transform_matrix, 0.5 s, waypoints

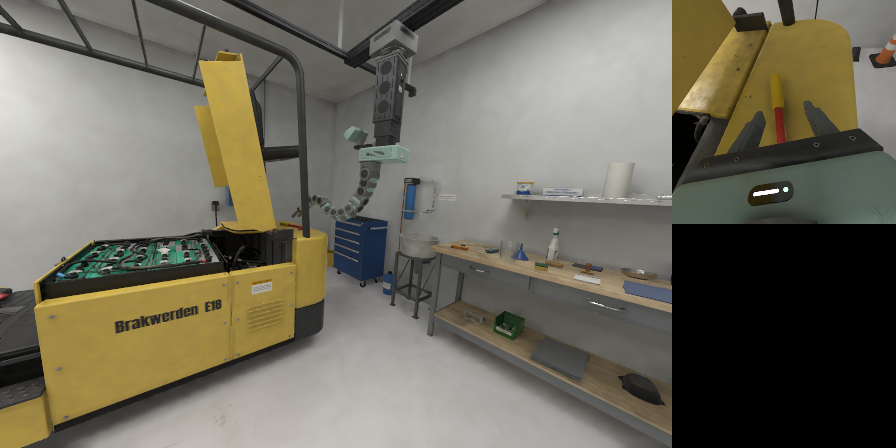R 835 83 312, 77 7 -64, 9 -100 0, 67. Base. Camera -780 1501 561, 62 -78 -14, -78 -63 5
matrix: 0.633 0.086 0.769 0.835 0.053 -0.996 0.068 0.083 0.772 -0.002 -0.635 0.312; gripper: 0.067
base: 0.000 0.000 0.000

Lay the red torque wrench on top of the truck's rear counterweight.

matrix: 0.630 0.117 0.768 0.836 0.073 -0.993 0.092 0.064 0.773 -0.002 -0.634 0.345; gripper: 0.075
